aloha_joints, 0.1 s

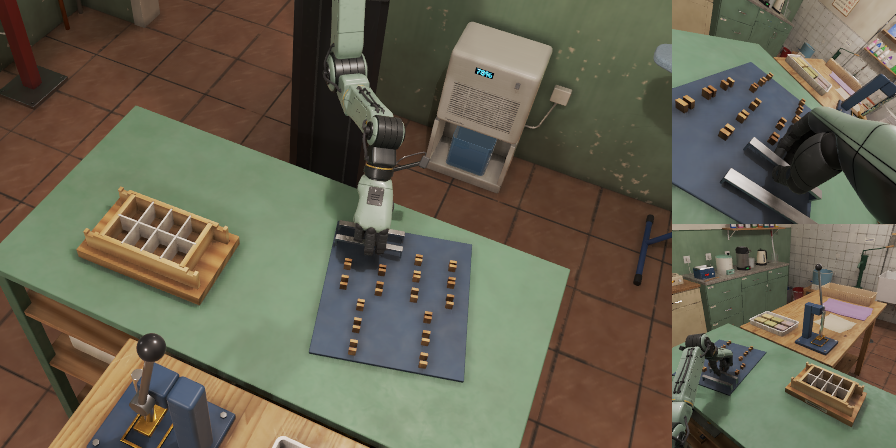R joints -14 4 108 -14 -78 22, 591 101 48, 0 0 -100, 99 -15 0, 10, tips 20 42 148, 31 72 150, 8 71 150, -13 48 74. Torso joints 730. Base. Camera 1602 -65 1333, -64 4 -77, -2 100 7
[-0.250, 0.076, 1.887, -0.237, -1.359, 0.376, 0.09, 0.020, 0.042, 0.148, 0.031, 0.072, 0.150, 0.008, 0.071, 0.150, -0.013, 0.048, 0.074, 0.730, 0.000, 0.000, 0.000]

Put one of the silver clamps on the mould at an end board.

[-0.249, 0.088, 1.923, -0.235, -1.405, 0.365, 0.00, 0.020, 0.051, 0.146, 0.030, 0.068, 0.148, 0.007, 0.066, 0.148, -0.013, 0.049, 0.071, 0.730, 0.000, 0.000, 0.000]
